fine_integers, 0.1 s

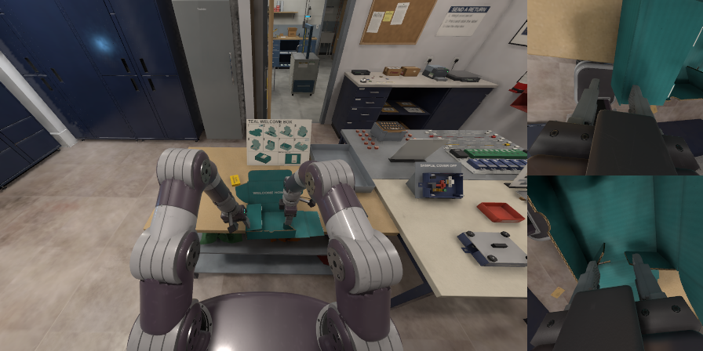R 483 -107 936, 0 0 -100, 100 -2 0, 51. L 435 101 939, 3 -26 -97, 0 -97 26, 46. Base. Camera 24 2 1646, 72 1 -69, 1 -100 0
48257,-10671,93570,22428,21975,39,5139,43461,10139,93902,28821,44,436,4603,0,0,0

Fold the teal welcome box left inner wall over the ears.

48266,-10733,93283,22432,21979,22,5152,43530,10085,93461,28978,78,513,4599,-3,-13,4
